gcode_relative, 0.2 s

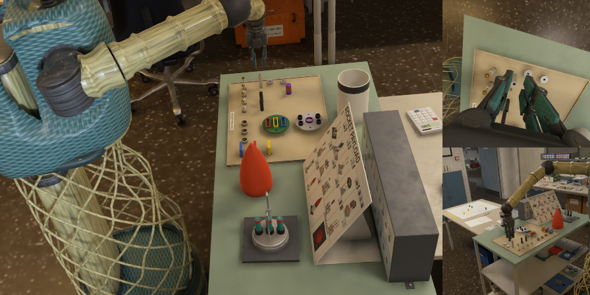R 679 353 123, -1 -1 -100, 98 -21 -1, 24. Base. Camera 419 -1478 1349, 2 74 -67, 98 -14 -13

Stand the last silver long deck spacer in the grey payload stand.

G91 G1 X1.1 Y4.7 Z-6.6
